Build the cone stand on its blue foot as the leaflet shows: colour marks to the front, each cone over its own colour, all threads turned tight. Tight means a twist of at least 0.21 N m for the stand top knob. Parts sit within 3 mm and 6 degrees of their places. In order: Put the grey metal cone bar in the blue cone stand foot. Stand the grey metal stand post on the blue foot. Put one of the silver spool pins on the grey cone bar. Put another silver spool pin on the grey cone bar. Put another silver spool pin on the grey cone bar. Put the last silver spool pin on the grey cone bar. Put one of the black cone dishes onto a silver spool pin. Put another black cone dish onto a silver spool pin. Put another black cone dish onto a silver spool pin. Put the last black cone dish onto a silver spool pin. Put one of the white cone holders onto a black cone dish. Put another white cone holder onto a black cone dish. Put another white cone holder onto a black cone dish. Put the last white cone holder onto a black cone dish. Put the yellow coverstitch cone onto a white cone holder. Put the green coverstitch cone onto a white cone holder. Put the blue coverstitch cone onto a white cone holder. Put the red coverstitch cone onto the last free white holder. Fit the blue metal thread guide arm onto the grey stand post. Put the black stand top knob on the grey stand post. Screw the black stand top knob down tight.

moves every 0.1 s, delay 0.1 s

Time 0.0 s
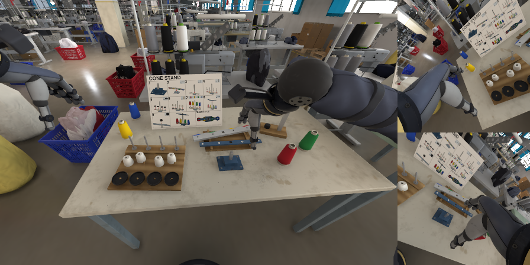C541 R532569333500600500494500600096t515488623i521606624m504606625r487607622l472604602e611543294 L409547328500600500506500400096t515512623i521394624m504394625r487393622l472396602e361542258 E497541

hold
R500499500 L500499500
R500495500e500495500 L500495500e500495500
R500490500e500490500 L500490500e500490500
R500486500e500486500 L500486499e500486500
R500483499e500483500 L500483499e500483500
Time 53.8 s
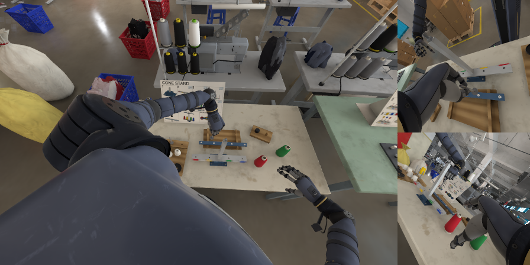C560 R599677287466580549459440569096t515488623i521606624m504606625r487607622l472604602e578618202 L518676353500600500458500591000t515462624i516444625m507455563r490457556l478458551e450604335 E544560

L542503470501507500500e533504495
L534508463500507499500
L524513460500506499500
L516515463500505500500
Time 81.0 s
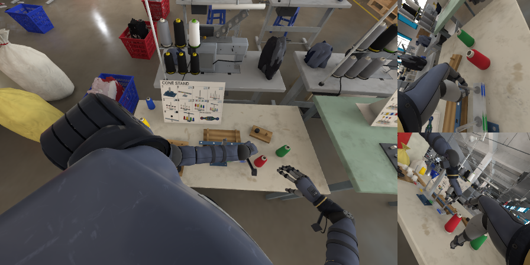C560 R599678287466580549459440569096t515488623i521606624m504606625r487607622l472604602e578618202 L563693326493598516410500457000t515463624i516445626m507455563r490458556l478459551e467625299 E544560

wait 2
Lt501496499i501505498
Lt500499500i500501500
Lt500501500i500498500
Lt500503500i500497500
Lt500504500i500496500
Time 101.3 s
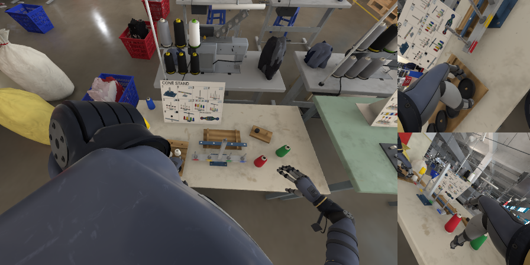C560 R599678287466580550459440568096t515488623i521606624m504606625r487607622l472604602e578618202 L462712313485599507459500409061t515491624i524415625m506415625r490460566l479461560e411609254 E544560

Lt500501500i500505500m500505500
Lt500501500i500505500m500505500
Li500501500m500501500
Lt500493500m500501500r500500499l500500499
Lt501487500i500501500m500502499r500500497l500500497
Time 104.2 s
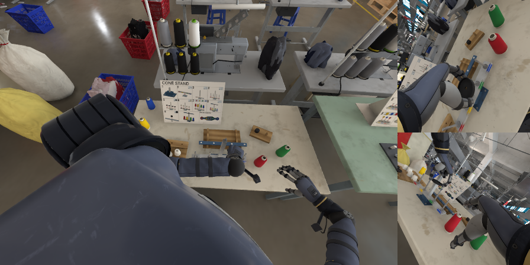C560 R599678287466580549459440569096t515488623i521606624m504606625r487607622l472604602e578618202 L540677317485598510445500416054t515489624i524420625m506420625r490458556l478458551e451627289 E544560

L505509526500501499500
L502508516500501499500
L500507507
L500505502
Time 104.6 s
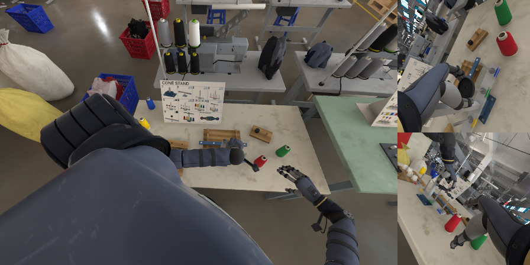C560 R599678287466580549459440569096t515488623i521606624m504606625r487607622l472604602e578618202 L542681327485598509444500417054t515489624i524420625m506420625r490458556l478458551e454626296 E544560

hold
hold
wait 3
L500502500501500501500
L500505500501500503500
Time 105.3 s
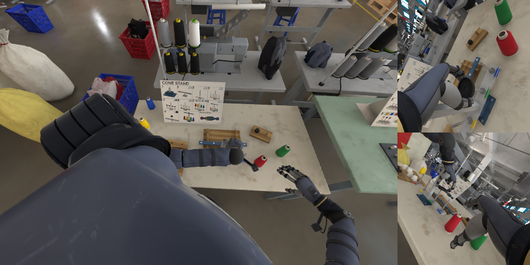C560 R599678287466580549459440569096t515488623i521606624m504606625r487607622l472604602e578618202 L542682327486599510444500417054t515489624i524420625m506420625r490458556l478458551e454626296 E544560

L500506500
L500506499501500501500
L500507499
L500509500
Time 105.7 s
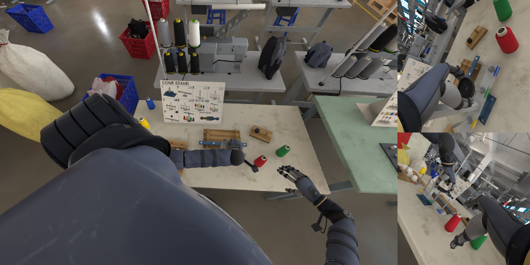C560 R599678287466580549459440569096t515488623i521606624m504606625r487607622l472604602e578618202 L542685327483598511444500417054t515489624i524420625m506420625r490458556l478458551e456626296 E544560

L499513500
L500518500
L500523500
L500525500
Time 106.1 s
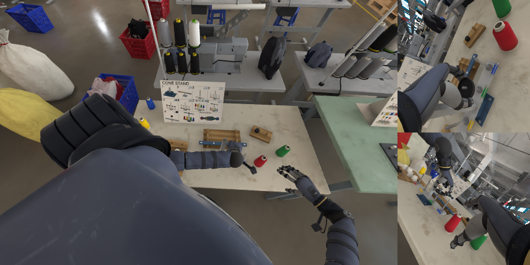C560 R599678287466580550459440569096t515488623i521606624m504606625r487607622l472604602e578618202 L542691327483598511444500417054t515489624i524420625m506420625r490458556l478458551e457626295 E544560

L500524500
L500521500
L500516500
L500511500
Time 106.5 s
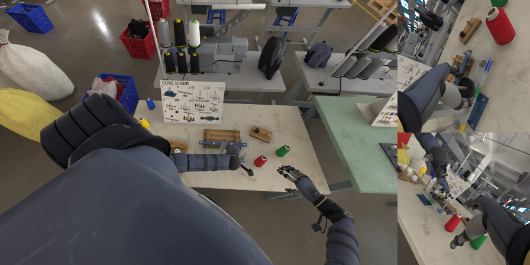C560 R599678287466580549459440569096t515488623i521606624m504606625r487607622l472604602e578618202 L542701327483598511444500417054t515489624i524420625m506420625r490458556l478458551e460627293 E544560

L500507500
L500505500
L500503500
hold
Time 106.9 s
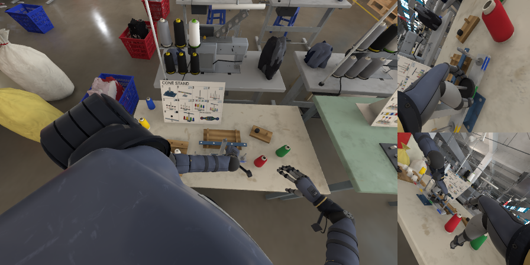C560 R599678287466580549459440569096t515488623i521606624m504606625r487607622l472604602e578618202 L542705327483598511444500417054t515489624i524420625m506420625r490458556l478458551e462627293 E544560

hold
Lt500494500i500503500m500503500
Lt501500500i500501500m500501500
Lt500502500i500498500m500498500
Lt500503500i500497500m500497500
Lt500503500i500496500m500496500
Lt500507500i500492500m500492500r500501502l500501501
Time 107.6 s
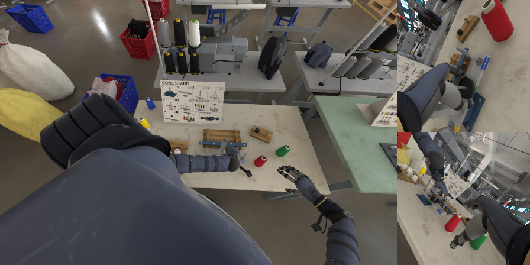C560 R599678287466580550459440569096t515488623i521606624m504606625r487607622l472604602e578618202 L542705327483598511444500417059t515491624i524418625m506417626r490458556l478458551e462627293 E544560

L500499500i500491500m500492500r500503503l500500503
Lr500501506l500501504
Lr500501504l501503504
Lr500500503l501502505
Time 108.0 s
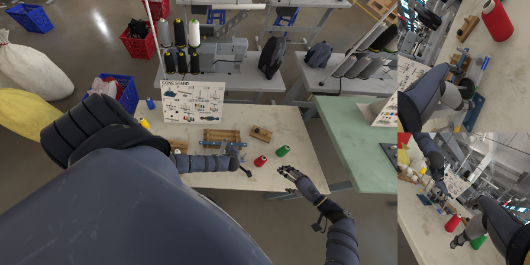C560 R599678287466580550459440569096t515488623i521606624m504606625r487607622l472604602e578618202 L542705327483598511444500417074t515498624i524409625m506409626r490460560l478459554e462627293 E544560

Lr500500502
Lr500500502
L500494500r500500502l500500502e498499505
L500484500r500500502
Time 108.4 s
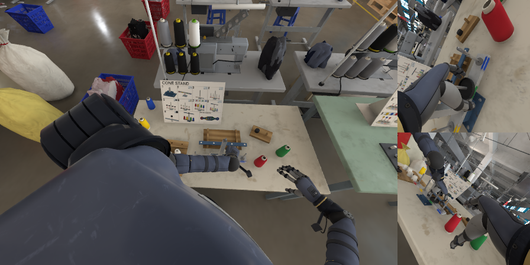C560 R599678287466580549459440569096t515488623i521606624m504606625r487607622l472604602e578618202 L542705327483598511444500417075t515498624i524409625m506409626r490460563l479461558e462627293 E544560

L499474500r500500502
L499465499499500501500
L500459500
L500457500
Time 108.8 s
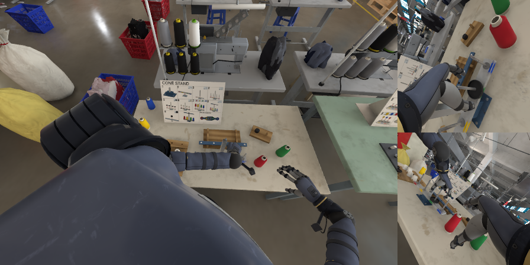C560 R599678287466580549459440568096t515488623i521606624m504606625r487607622l472604602e578618202 L542692327483598511444499417075t515498624i524409625m506409626r490460566l478461560e458626295 E544560

L500457500500500500500
L500457501e497499508
L499456500e499498508
L497453500500498500500e502499506
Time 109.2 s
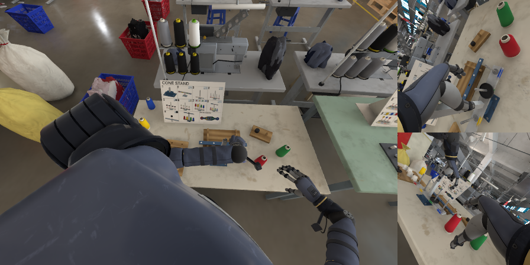C560 R599677287466580550459440568096t515488623i521606624m504606625r487607622l472604602e578618202 L542672327483598511444500417075t515498624i524409625m506409626r490460566l478461560e455626297 E544560

L491451501499496500500
L484452502499495500500
L474458502500494500500
L463468502500493499500
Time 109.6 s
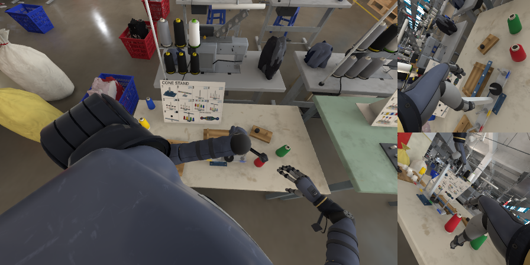C560 R599677287466580549459440569096t515488623i521606624m504606625r487607622l472604602e578618202 L537651327483598509449499414075t515498624i524409625m506409626r490460566l478461560e454625299 E544560

L454480501499492499500
L449493499499491499500e456493494
L447504498499491499500e450490490
L448511497499490499500e448487485
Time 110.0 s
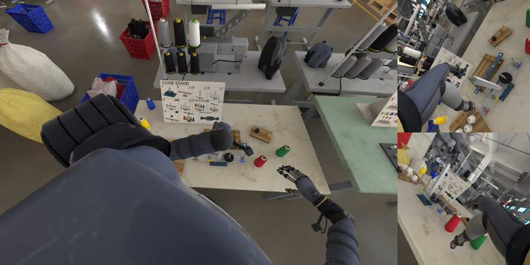C560 R599678287466580550459440568096t515488623i521606624m504606625r487607622l472604602e578618202 L516645327485599506460500409075t515498624i524409625m506409626r490460566l478461560e440624297 E544560

L450517496499488499500e449484482
L452521495500487498500e451480479
L453524495500487498500e454478477
L454526494500487498500e460477477
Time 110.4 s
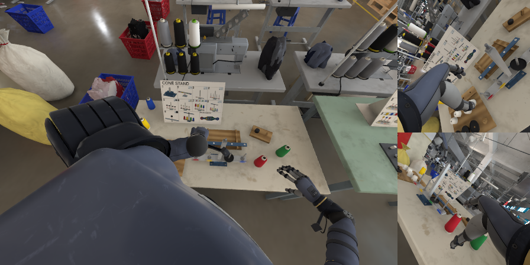C560 R599678287466580550459440568096t515488623i521606624m504606625r487607622l472604602e578618202 L495653325487599503477499403075t515498624i524409625m506409626r490460566l478461560e418617290 E544560

L455528494500486498500e465477477
L456529494500485497500
L458531493500485497500
L460533492501484497500
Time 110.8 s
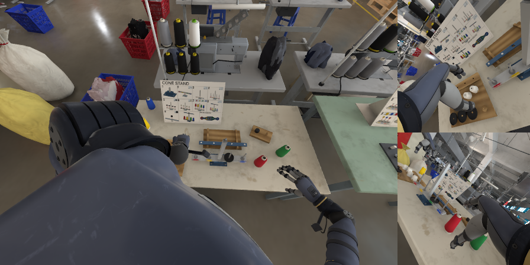C560 R599678287466580549459440569096t515488623i521606624m504606625r487607622l472604602e578618202 L475665323491600500498499400075t515498624i524409625m506409626r490460566l478461560e402606279 E544560

L461535492501484497500
L462536492500485498500e493490480
L464537492501485498500e497494483
L465539493501485497500
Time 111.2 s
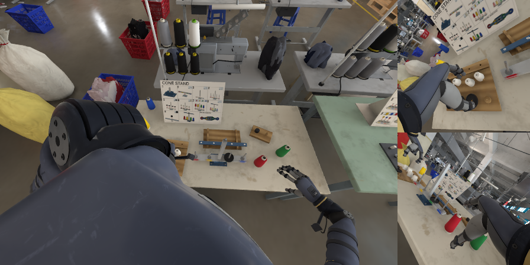C560 R599678287466580550459440568096t515488623i521606624m504606625r487607622l472604602e578618202 L456683319496600499524500403075t515498624i524409625m506409626r490460566l478461560e396600267 E544560

L469538493501487498500
L475535493501489498500
L482530495501492499500
L489523497501494499500e508507497
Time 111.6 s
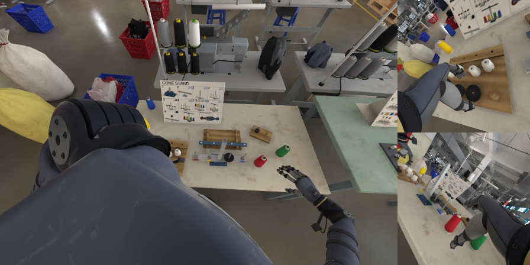C560 R599678287466580549459440569096t515488623i521606624m504606625r487607622l472604602e578618202 L446697316500600500540500408075t515498624i524409625m506409626r490460566l478461560e398601261 E544560

L495516499
L498510499500499500500
L499505499
hold
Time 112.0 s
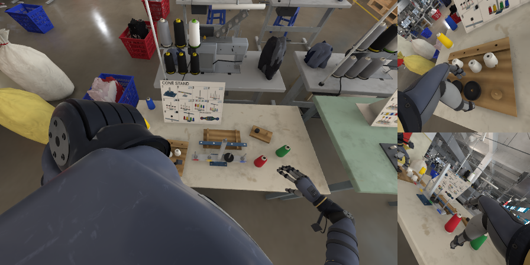C560 R599678287466580549459440569096t515488623i521606624m504606625r487607622l472604602e578618202 L443704316500600500543500410075t515498624i524409625m506409626r490460566l478461560e401603260 E544560

hold
hold
L500508501
L500516502
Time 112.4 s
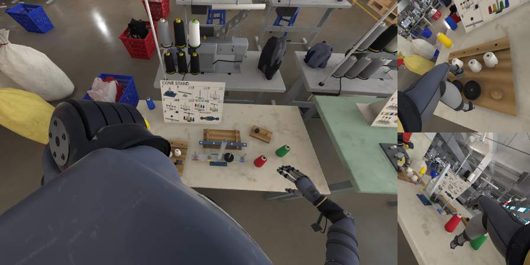C560 R599678287466580550459440568096t515488623i521606624m504606625r487607622l472604602e578618202 L443705316500600500543500410075t515498624i524409625m506409626r490460566l478461560e402604261 E544560

L501517501
L501514500
L500510499
L500506500
